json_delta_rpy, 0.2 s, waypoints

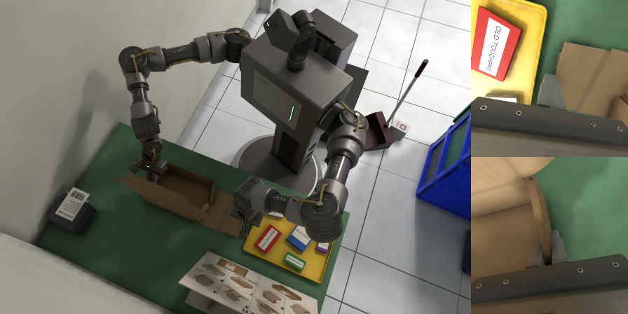R 616 -192 35, 35 14 -93, 37 -93 0, 9. L 472 189 38, 0 0 -100, 36 -93 0, 0. Base. Camera 745 414 1310, -31 -31 -90, -70 71 -1

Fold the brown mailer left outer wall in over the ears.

{"right": {"position": {"x": 0.3, "y": -0.8, "z": -0.8}, "rotation": {"roll": 0.1, "pitch": 0.1, "yaw": 0.1}, "grip": 0.06}, "left": {"position": {"x": -1.3, "y": 3.8, "z": -23.2}, "rotation": {"roll": -0.1, "pitch": -0.1, "yaw": 0.0}}}
